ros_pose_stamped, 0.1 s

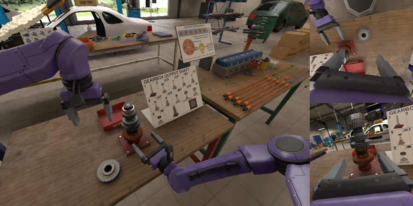R 497 67 115, 73 68 3, 68 -73 0, 94. L 432 217 316, 0 0 -100, -24 97 0, 94. Base. Camera 136 4 619, 79 3 -62, 4 -100 0
right_pose: {position: {x: 0.4969, y: 0.0674, z: 0.1149}, orientation: {x: -0.648, y: -0.257, z: -0.668, w: 0.262}}
right_gripper: {position: 0.0940}
left_pose: {position: {x: 0.4318, y: 0.2166, z: 0.3161}, orientation: {x: -0.120, y: 0.993, z: 0.000, w: 0.000}}
left_gripper: {position: 0.0940}
base: {forward: 0.0000, left: 0.0000, turn_left: 0.000}

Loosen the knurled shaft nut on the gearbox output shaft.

right_pose: {position: {x: 0.4950, y: 0.0693, z: 0.1157}, orientation: {x: -0.647, y: -0.259, z: -0.667, w: 0.265}}
left_pose: {position: {x: 0.4555, y: 0.2027, z: 0.3170}, orientation: {x: -0.133, y: 0.991, z: 0.000, w: 0.000}}
base: {forward: 0.0003, left: 0.0000, turn_left: 0.000}
